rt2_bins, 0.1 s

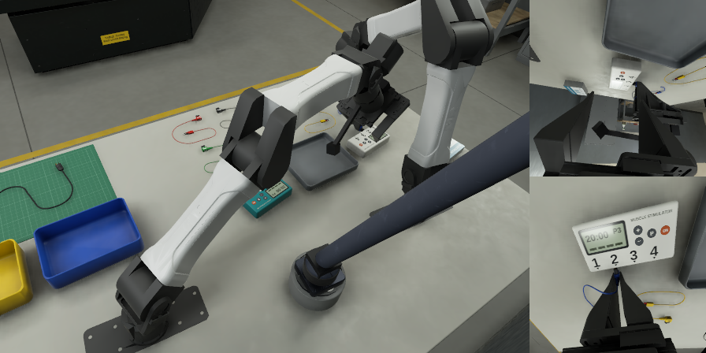R 338 -353 20, 0 0 -100, -23 97 0, 7. L 257 -284 91, 18 -63 -75, 97 22 4, 75. Camera -215 253 631, 59 -34 -73, -44 -89 6

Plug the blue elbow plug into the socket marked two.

0 128 128 128 128 128 128 255 131 126 122 126 129 128 0
